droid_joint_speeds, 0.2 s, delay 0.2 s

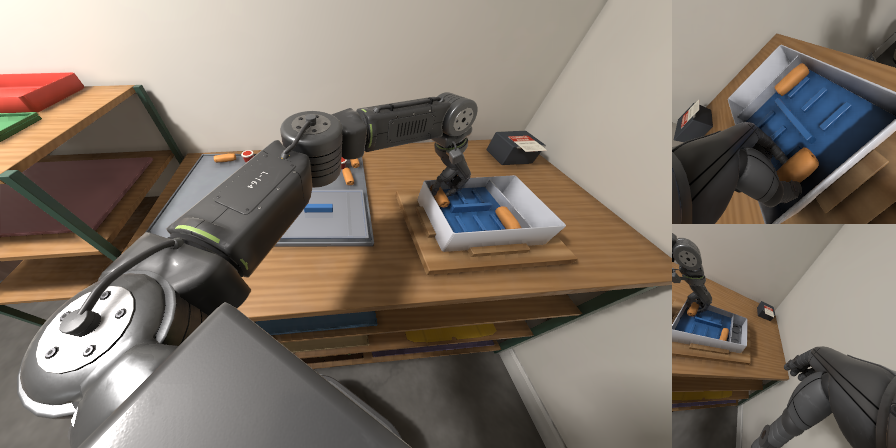R joints 15 132 17 108 -55 71 -153, 398 -317 389, 0 0 -100, 100 0 0, 81, tips 13 -10 103, 18 89 104, 3 90 105, -11 90 102, -24 88 86. L joints 93 13 -93 51 100 -70 -16, 643 54 87, -16 22 -96, -58 77 27, 13, tips 12 -22 105, 13 -57 105, 6 -38 53, -8 -36 47, -18 -35 43. Torso joints 623. Base. Head 33 48. Camera 119 41 471, 56 36 -75, 54 -84 0

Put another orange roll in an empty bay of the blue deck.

[0.00, 0.00, 0.00, 0.00, 0.00, 0.00, 0.00, 0.00, 0.000, 0.000, 0.000, 0.000, 0.000, 0.000, 0.000, 0.000, 0.000, 0.000, 0.000, 0.000, 0.000, 0.000, 0.000, 0.00, 0.00, 0.00, 0.00, 0.00, 0.00, 0.00, 0.79, -0.001, 0.009, 0.002, -0.001, -0.010, 0.001, 0.000, 0.000, 0.000, 0.000, 0.000, 0.000, 0.000, 0.000, 0.000, 0.000, 0.000, 0.000, 0.00, 0.00, 0.00]
